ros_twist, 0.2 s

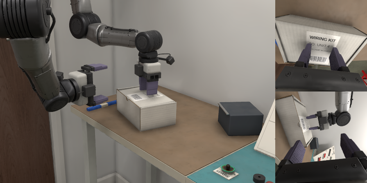R 184 -185 172, 74 68 -1, 0 0 100, 94. L 340 -55 107, 0 -1 -100, 39 -92 0, 49. Base. Camera 278 -1169 480, 2 95 -32, 100 -2 0

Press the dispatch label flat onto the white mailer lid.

right_twist: {linear: {x: 0.000, y: 0.000, z: 0.000}, angular: {x: 0.00, y: 0.00, z: 0.00}}
right_gripper: {position: 0.094}
left_twist: {linear: {x: -0.039, y: -0.017, z: -0.028}, angular: {x: 0.00, y: 0.00, z: 0.00}}
left_gripper: {position: 0.049}
cmd_vel: {linear: {x: 0.000, y: 0.000}, angular: {z: 0.00}}
